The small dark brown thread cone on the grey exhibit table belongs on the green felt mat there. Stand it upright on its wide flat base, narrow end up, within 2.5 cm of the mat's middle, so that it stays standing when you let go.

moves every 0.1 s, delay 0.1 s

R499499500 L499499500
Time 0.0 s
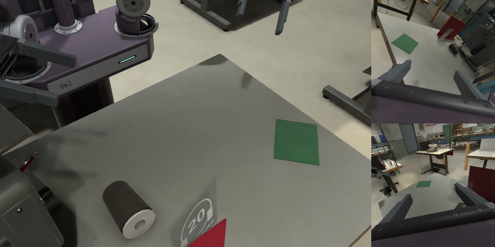C547 R446601371595531496499492400110e383556433 L550627462475545414408463508110e508575513

R497496501 L494500496501502498500
R493490503 L487501489502505496500
R487482506 L479502480503509493500
R483474509 L472503473505512490500
R480470510 L469504471505514489500
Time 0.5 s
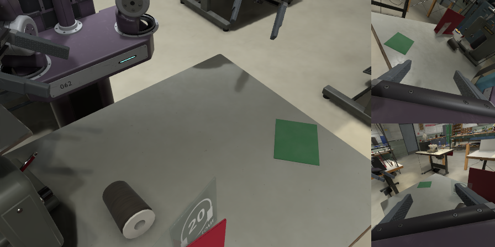C547 R442595373595531496498492400110e382556435 L544628456470550418406469516110e505572509

R480470510 L469504471505514488500
R481470510 L470505472504514488500
R481470509 L472504473504515488500
R481469509 L473504475504515488500
R481470510 L474504475503514487500
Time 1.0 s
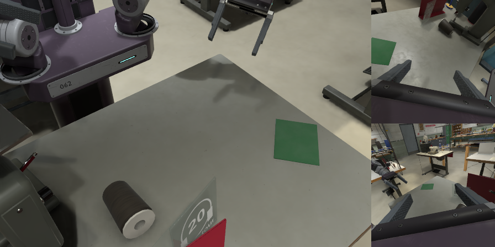C547 R432579378595531496498492400110e382555442 L528630440463564433409488539110e496565499

R484475509 L475504475502514487500
R489483506 L476503476502514487500
R494491503 L477503476502514488500
R498496501 L477504476502514488500
L477504477501514487500
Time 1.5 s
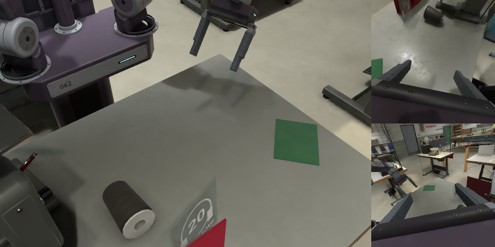C547 R426569381595531496498492400110e381555444 L514633425464577448423507564110e486562490

L478503477500514487500
L478503477500514487500
L479503477500514487500
L479503477500514487500
L479503477499514487500
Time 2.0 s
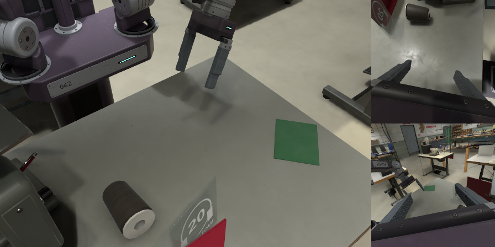C547 R426569381595531496499492400110e381555444 L503635413470585457444521580110e480561486

L479503477499514487500
L480503477499514487500
L480503477499514487500
L480503477498514488500
L480503476498514488500
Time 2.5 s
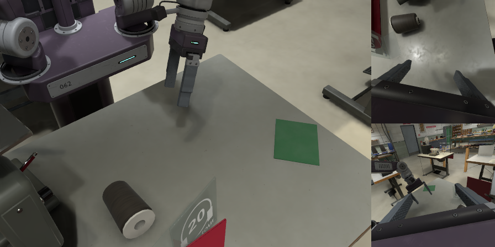C547 R426569381595531496499492400110e381555444 L492637400481591463474532591110e474561480

L481504477498514487500
L481503477498514487500
L481503477498514487500
L481503476498514487500
L482503476498513487500
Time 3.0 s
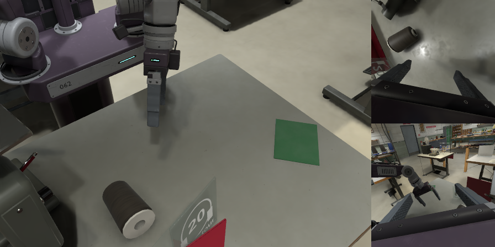C547 R426569381595531496499492400110e381555444 L482640387494593464507536593110e469564472

L482503477497513487500
L482503477497514487500
L483503477497514487500
L483504477498514487500
L483504477498513487500
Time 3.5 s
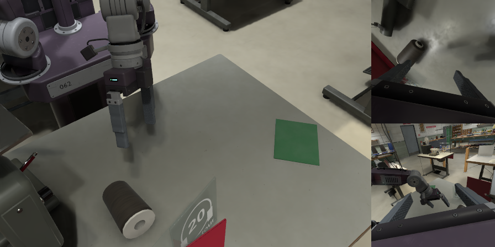C547 R425569381595531496499492400110e381555444 L472642372509591461543532585110e461570462

L484504478497513487500
L485504478497514487500
L485504478497514486500
L487505478497514486500
L488507478497513487500
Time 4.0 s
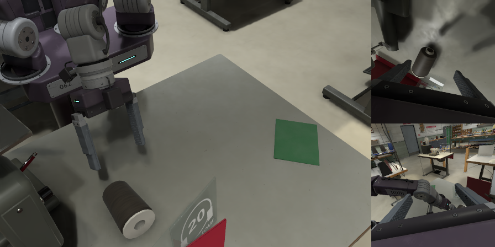C547 R425569381595531496499493400110e381555444 L464645361520587454567522571110e455575456

L491507482498511489500
L496506489499507492500
L500503495499504496500
hold
hold
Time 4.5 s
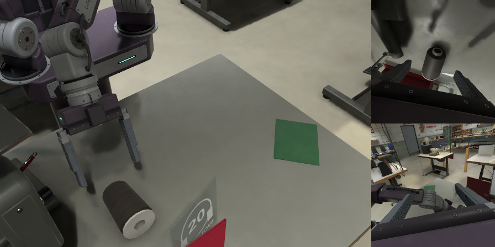C547 R425569381595531496499493400110e381555444 L461648354526582449579512560110e451581451

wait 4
R501498502 L501499502
hold
hold
hold
L503506497
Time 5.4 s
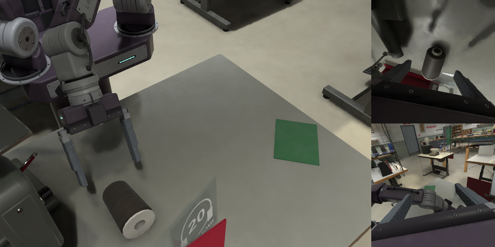C547 R426569381595531496499493400110e381555444 L461648354526582449579512560110e451580451

L507514492
L511523486
L512528482
L510528482
L508524485
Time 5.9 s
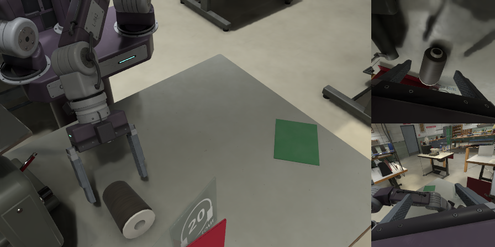C547 R426569381595531496499493400110e381555444 L465657348526583450579512560110e453589445

R500499502 L506517490
L503509494499501500460
L502504497499500500460
L501501499500500500460
L500499500500500500460
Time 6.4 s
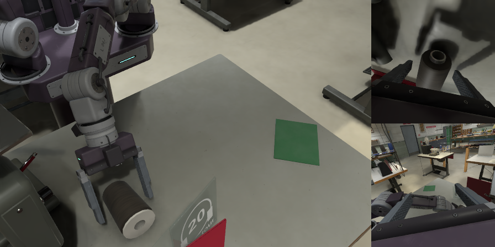C547 R426569381595531496499493400110e381555444 L468666343526582449579512560075e454598440

L500499501500500500460
L500499501500500500490
L500499501500500500490
L500499501500500500490
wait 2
L501490503499498503500
L503480505498494507500
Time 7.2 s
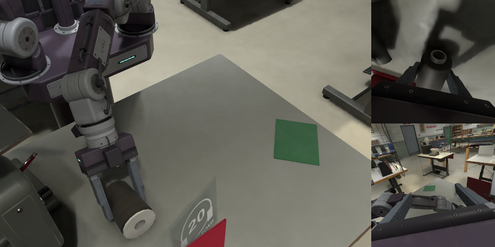C547 R426569381595531496499493400110e381555444 L468666343526583450579512560067e454599440

L508471513497491510500
L514467521497489513500
L519470527497488514500
L524478530497487514500
L527485531497487514500
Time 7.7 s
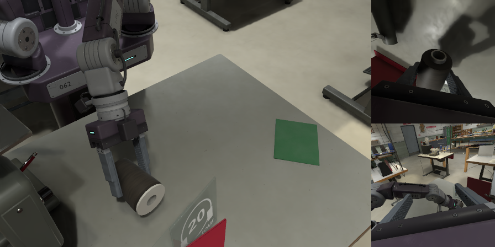C547 R426569381595531497499493400110e381555444 L473653350518584449565529571067e460584448

L529489530497487515500
L530492528497487515500
L531493527497487514500
L531494526497488514500
L531496525497488514500
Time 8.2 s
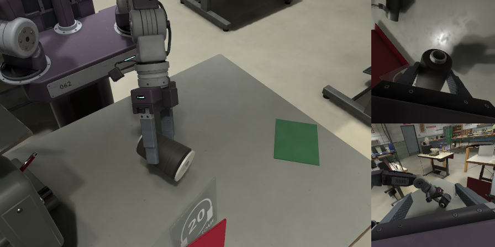C547 R426569381595531497499493400110e381555444 L488647365507584446535548580067e469571461

L532497523497488514500
L532497521497487514500
L531498519497487514500
L531498518497487514500
L532498517497488514500
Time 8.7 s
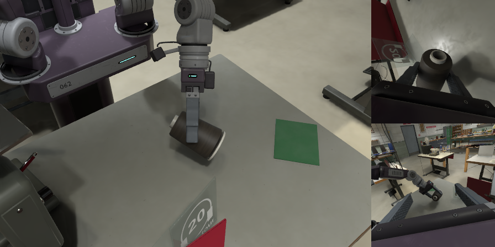C547 R426569381595531497499493400110e381555444 L505646377498581442502558581067e478568469

L532499516496488514500
L532499514496487514500
L531499513497487514500
L530499512497487513500
L531500512497487513500
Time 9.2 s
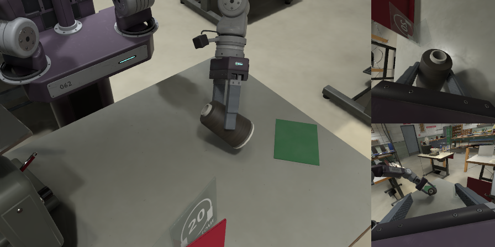C547 R426569381595531497499493400110e381555444 L524646386491575434464559572067e490571473

L531499510497488514500
L530499509496488514500
L530500508496487514500
L529500507497487514500
L529500506497487514500
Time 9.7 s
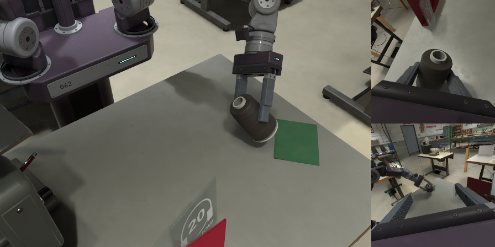C547 R426569381595531496499493400110e381555444 L539646390488568428437551559067e499576475

L529501505496487514500
L528501504496487514500
L527501504496487513500
L527501503496487513500
L526502502497487514500
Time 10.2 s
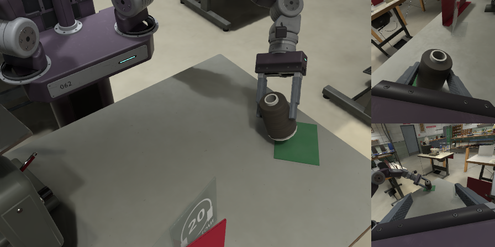C547 R426569381595531496499493400110e381555444 L554648393489560421414534538067e510586477

L525503501497488514500
L525505501496487514500
L523508500496487514500
L519510499496488513500
L511509499497491509500
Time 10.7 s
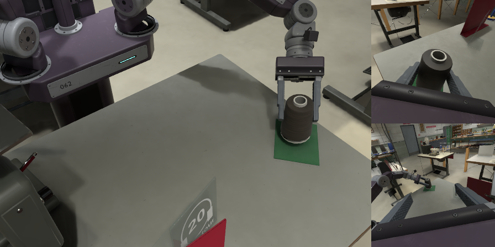C547 R426569381595531496499492400110e381555444 L569652393493552415401508513067e519600478

L505506500498494506500
L501502501
hold
hold
hold
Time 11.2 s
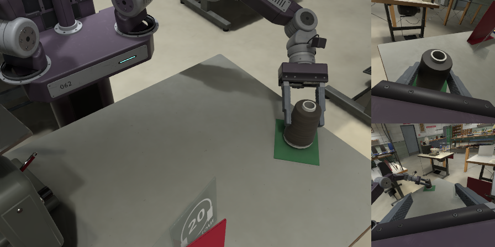C547 R426569381595531496499492400110e381555444 L572654393496549413400500505067e519602478

hold
hold
L498498500
hold
L498498500
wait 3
L499501501
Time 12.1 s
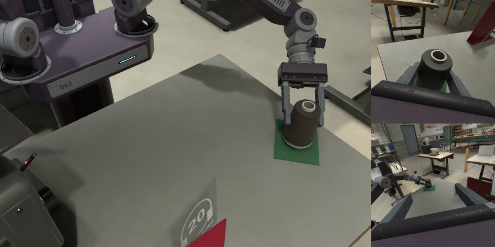C547 R426569381595531496499492400110e381555444 L571654393496549413400500505067e519601478

L499503501
L499504501
L499503500
L499503500
L499502501
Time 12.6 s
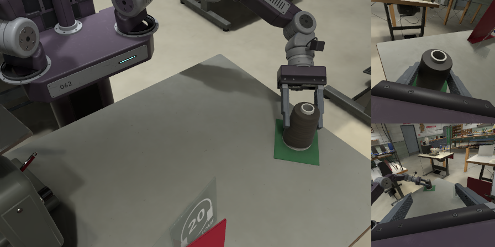C547 R426569381595531496499492400110e381555444 L571656393496549413400500505067e519602478

L499502501
L499503501
L499499501
hold
hold
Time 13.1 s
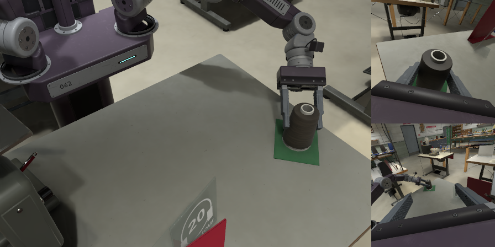C547 R426569381595531496499492400110e381555444 L571657393496549413400500505067e520602478

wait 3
L499499500500500500540
L499499500500500500540
L499499500500500500540
L499499501500500500540
L500499501500500500510
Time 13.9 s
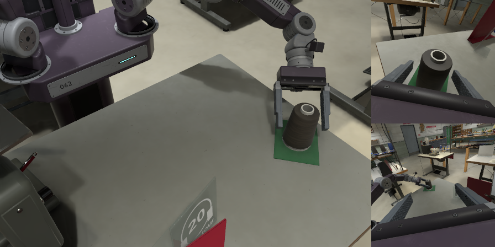C547 R426569381595531496499492400110e381555444 L571657393495549413400500505109e520602478

hold
L499498502
L499494507
L500488516
L502477529
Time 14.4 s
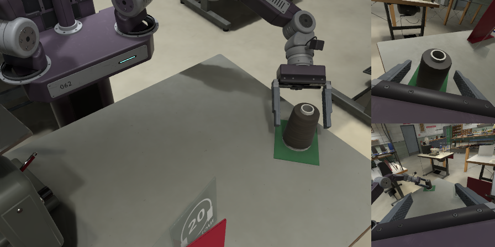C547 R426569381595531496499493400110e381555444 L571656395496549413400500505110e519601478

L502469538
L501464541
L501465539
L501470531
L500478521
